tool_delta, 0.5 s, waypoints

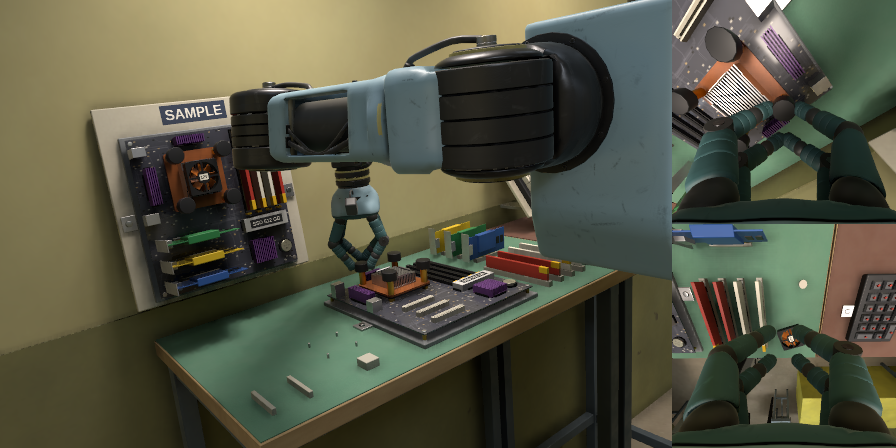R 405 224 1027, 0 100 0, 82 0 57, 16, tips 19 -16 131, 19 16 131, -19 16 131, -19 -17 131. L 14 278 928, 0 100 0, -99 0 11, 17, tips 19 16 129, 19 -17 130, -19 -5 126, -19 5 126. Base. Camera 350, -2 22 98, 99 11 0

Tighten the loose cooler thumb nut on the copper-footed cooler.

R500500500500500501500t500500500i500501500m500500500r500501500 L515482500500500660485t500467480i500547462m500533471r500467472 B500500500
